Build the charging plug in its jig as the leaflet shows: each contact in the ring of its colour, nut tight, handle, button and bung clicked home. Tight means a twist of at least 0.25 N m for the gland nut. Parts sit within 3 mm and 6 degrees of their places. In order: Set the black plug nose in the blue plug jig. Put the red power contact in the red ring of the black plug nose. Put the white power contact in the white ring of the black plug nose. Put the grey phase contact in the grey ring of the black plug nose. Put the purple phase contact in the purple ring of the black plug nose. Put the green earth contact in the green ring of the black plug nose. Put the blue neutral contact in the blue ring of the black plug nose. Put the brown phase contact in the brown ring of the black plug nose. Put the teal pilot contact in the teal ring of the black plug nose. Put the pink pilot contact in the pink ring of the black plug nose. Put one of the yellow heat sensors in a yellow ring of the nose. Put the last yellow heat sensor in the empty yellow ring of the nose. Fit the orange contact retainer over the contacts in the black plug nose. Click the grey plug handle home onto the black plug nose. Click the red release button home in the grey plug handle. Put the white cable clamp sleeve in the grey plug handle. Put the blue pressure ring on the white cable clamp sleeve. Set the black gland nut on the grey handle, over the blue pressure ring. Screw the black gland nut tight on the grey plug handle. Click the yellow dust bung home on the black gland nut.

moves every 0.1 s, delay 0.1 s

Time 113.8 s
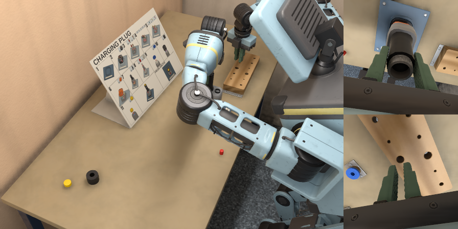C545 R566755586500600500574500433011e640701607 L529732527500600500540500592039e511692453

L500508498
L500509498500501500500
L500508500
L500511500
L500514500
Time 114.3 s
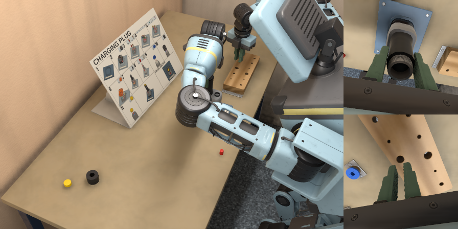C545 R566755586500600500574500433011e640701607 L529737526500600500542500591039e510695452

L500513500
L500510500
L500505500
hold
hold
L500504500
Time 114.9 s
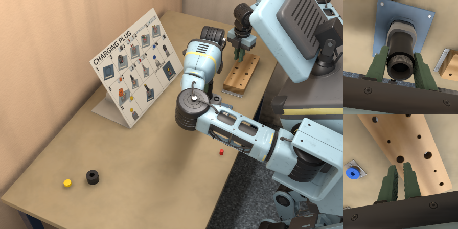C545 R566755586500600500574500433011e640701607 L529742526500600500542500591039e510697452

L500508500
L500511500
L500513500
L501514499
L501516499
hold
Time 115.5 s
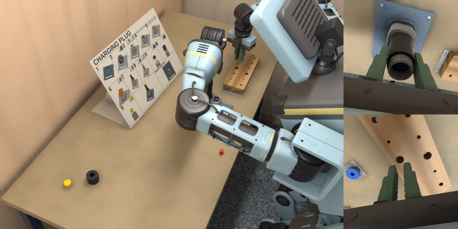C545 R567755586500600500574500433011e640701607 L528742526499600500541500591039e510697452

L501515499
L501511499
L501507499
L501503498
L501500498
hold
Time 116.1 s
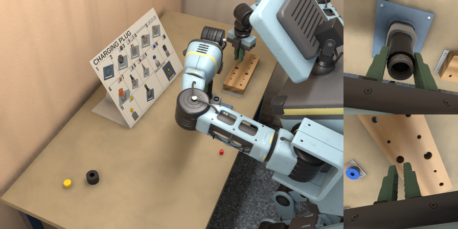C545 R566755586500600500574500433011e640701607 L528742526499600500542500591039e510697452

hold
L501499499
L501500500499500499516
hold
hold
